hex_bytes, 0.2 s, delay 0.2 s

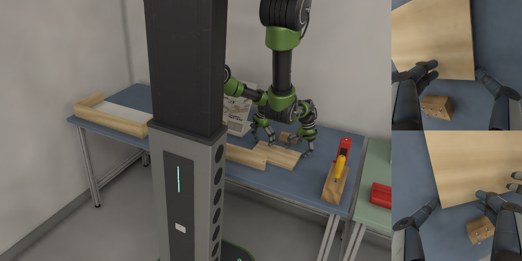R 498 875 1305, -25 95 17, -80 -30 52, 70, tips 0 -44 146, 12 43 147, -12 43 147. L 352 876 1387, 20 95 -22, -64 30 71, 70, tips 0 44 145, 12 -43 147, -12 -43 147. Base. Camera 905, 0 50 86, 100 1 0

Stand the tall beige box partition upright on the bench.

80482780C80080080071E8008008008008008008008008007F67DA81180080080072C800800800800800800800800800800800800
